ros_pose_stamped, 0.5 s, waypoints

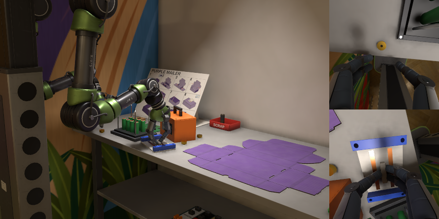R 391 -201 827, -10 3 -99, -94 33 10, 6, tips 0 -13 145, 12 11 146, -12 11 146. L 302 120 857, -1 0 -100, 1 -100 0, 50, tips 0 34 146, 12 -33 147, -12 -33 147. Base. Camera -584 -1236 1285, 68 70 -22, 72 -70 1
right_pose: {position: {x: 0.3906, y: -0.2006, z: 0.8270}, orientation: {x: 0.579, y: -0.814, z: -0.041, w: 0.032}}
right_gripper: {position: 0.0062}
right_thumb: {thumb_x: 0.0000, thumb_y: -0.0125, thumb_z: 0.1445}
right_index: {index_x: 0.0115, index_y: 0.0105, index_z: 0.1463}
right_middle: {middle_x: -0.0115, middle_y: 0.0111, middle_z: 0.1461}
left_pose: {position: {x: 0.3018, y: 0.1203, z: 0.8570}, orientation: {x: -1.000, y: -0.005, z: 0.006, w: 0.001}}
left_gripper: {position: 0.0500}
left_thumb: {thumb_x: 0.0000, thumb_y: 0.0341, thumb_z: 0.1458}
left_index: {index_x: 0.0115, index_y: -0.0330, index_z: 0.1469}
left_middle: {middle_x: -0.0115, middle_y: -0.0331, middle_z: 0.1466}
base: {forward: 0.0000, left: 0.0000, turn_left: 0.000}

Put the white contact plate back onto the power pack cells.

right_pose: {position: {x: 0.3913, y: -0.1986, z: 0.8871}, orientation: {x: 0.603, y: -0.796, z: -0.040, w: 0.033}}
right_gripper: {position: 0.0000}
right_thumb: {thumb_x: 0.0000, thumb_y: 0.0070, thumb_z: 0.1349}
right_index: {index_x: 0.0115, index_y: -0.0053, index_z: 0.1392}
right_middle: {middle_x: -0.0115, middle_y: -0.0036, middle_z: 0.1394}
left_pose: {position: {x: 0.3020, y: 0.1204, z: 0.8569}, orientation: {x: -1.000, y: -0.004, z: 0.006, w: 0.001}}
left_gripper: {position: 0.0495}
left_thumb: {thumb_x: 0.0000, thumb_y: 0.0347, thumb_z: 0.1457}
left_index: {index_x: 0.0115, index_y: -0.0333, index_z: 0.1469}
left_middle: {middle_x: -0.0115, middle_y: -0.0330, middle_z: 0.1466}
